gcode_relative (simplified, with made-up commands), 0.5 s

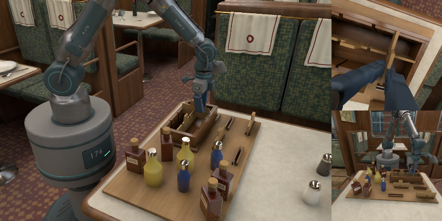R 447 318 75, -1 1 -100, -16 99 1, 5. Base. Camera 901 -526 619, -52 69 -50, 80 60 -1

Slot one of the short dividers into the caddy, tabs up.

G91 G1 X-0.3 Y-0.5 Z-12.4 A0.0 B0.0 C0.0 S0.0
